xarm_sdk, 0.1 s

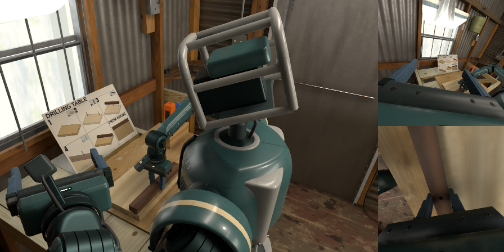R 333 -235 942, 0 0 -100, 98 -20 0, 37. L 290 251 1405, 73 -68 -7, -68 -73 -1, 110. Base. Camera -23 541 1702, 25 -83 -50, -95 -30 3
right.set_servo_cartesian([332.8, -234.9, 942.2, 179.9, 0.1, 78.2])
right.set_gripper_position(290)
left.set_servo_cartesian([289.9, 251.3, 1404.9, -168.6, -86.0, -54.1])
left.set_gripper_position(850)
base.move(0.0, 0.0, 0.0)

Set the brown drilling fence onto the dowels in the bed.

right.set_servo_cartesian([332.7, -235.9, 930.1, 179.7, 0.5, 78.3])
right.set_gripper_position(0)
left.set_servo_cartesian([292.0, 250.8, 1404.6, -169.4, -85.9, -53.3])
base.move(0.0, 0.1, 0.0)
